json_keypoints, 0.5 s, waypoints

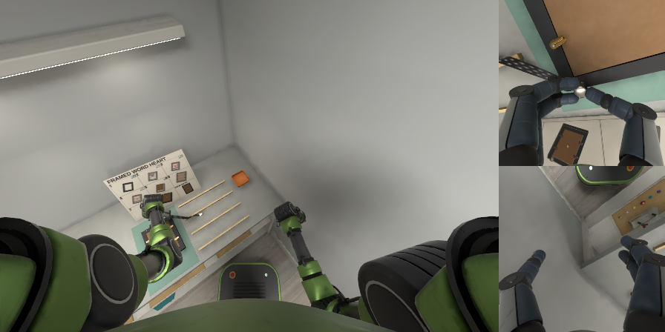R 367 -218 110, 9 2 -100, -6 100 2, 111, tips 0 -65 146, 12 64 147, -12 63 146. L 416 504 30, 3 -14 -99, -21 97 -14, 7, tips 0 13 128, 12 -12 131, -12 -11 130. Base. Head 0 55. Camera 104 0 1018, 57 0 -82, 0 -100 0
{"right": {"points": [356.6, -220.8, 229.8, 371.1, -283.8, 109.3, 363.5, -152.7, 111.3], "thumb": [0.0, -64.8, 145.7], "index": [11.5, 63.8, 146.9], "middle": [-11.5, 63.3, 146.3]}, "left": {"points": [412.0, 520.5, 148.8, 413.1, 517.0, 28.1, 418.8, 490.9, 31.9], "thumb": [0.0, 12.9, 127.5], "index": [11.5, -11.8, 130.7], "middle": [-11.5, -10.8, 130.3]}, "base": [0.0, 0.0, 0.000], "head": [-0.002, 0.959]}

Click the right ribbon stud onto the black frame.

{"right": {"points": [358.4, -220.9, 229.6, 371.5, -283.6, 108.8, 365.1, -152.5, 111.3], "index": [11.5, 64.2, 146.7], "middle": [-11.5, 63.4, 146.2]}, "left": {"points": [410.7, 519.6, 146.9, 412.3, 512.2, 26.7, 416.3, 492.8, 29.6], "thumb": [0.0, 8.8, 125.7], "index": [11.5, -6.3, 127.9], "middle": [-11.5, -7.1, 128.1]}, "base": [-0.1, 0.3, 0.000]}
